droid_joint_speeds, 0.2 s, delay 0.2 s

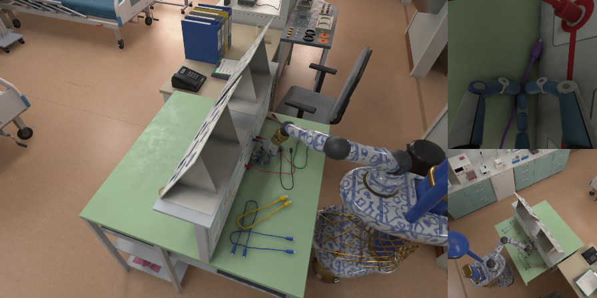R joints 149 -64 120 97 104 64 -46, 667 4 7, 48 32 -82, 82 -49 29, 10, tips 0 -13 132, 12 7 133, -10 6 132. Torso joints 468. Base. Camera 532 962 1185, 21 -62 -75, -95 -32 0

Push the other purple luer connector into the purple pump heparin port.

[-0.03, 0.06, -0.05, 0.01, -0.07, 0.03, 0.05, 1.00, 0.000, 0.017, 0.002, -0.011, -0.005, 0.000, 0.006, -0.006, 0.001, 0.000, 0.000, 0.000, 0.00]
